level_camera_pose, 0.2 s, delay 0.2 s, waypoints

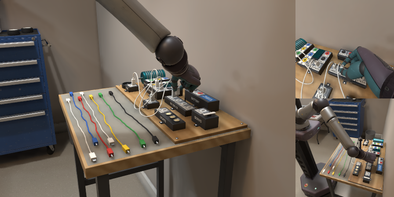R 100 290 901, -25 81 53, 90 0 43, 2, tips 15 35 124, 16 59 126, 7 45 63, -10 43 56, -22 42 51. Base. Camera 1190, -1 34 94, 100 2 0
R525573475475581553590500543002t500500500i500500500m500500500r500500500l500500500 B500500500

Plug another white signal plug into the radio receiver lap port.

R526574476476578558592499539000t502512496i502488496l501499501
